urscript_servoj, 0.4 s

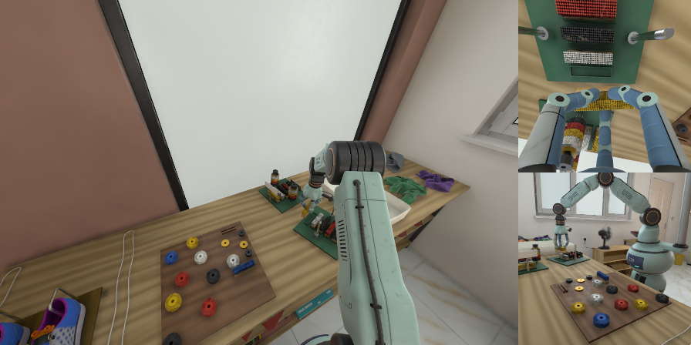R joints 33 46 80 4 51 -118, 487 -325 123, -1 1 -100, 12 99 1, 21, tips 0 -17 145, 14 6 144, -20 12 147. Torso joints 311. Base. Camera 48 172 780, 73 -36 -58, -44 -90 0
servoj([0.5814, 0.8017, 1.3989, 0.0638, 0.8849, -2.0669])
rq_move(217)
set_thumb([0.000, -0.017, 0.145])
set_index([0.014, 0.006, 0.144])
set_middle([-0.020, 0.012, 0.147])
set_torso([0.311])
set_base([0.000, 0.000, 0.0000])

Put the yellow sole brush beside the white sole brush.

servoj([0.6206, 0.8808, 1.3020, 0.0688, 0.8959, -2.0646])
rq_move(244)
set_thumb([0.000, -0.011, 0.143])
set_index([0.007, 0.005, 0.141])
set_middle([-0.008, 0.003, 0.141])
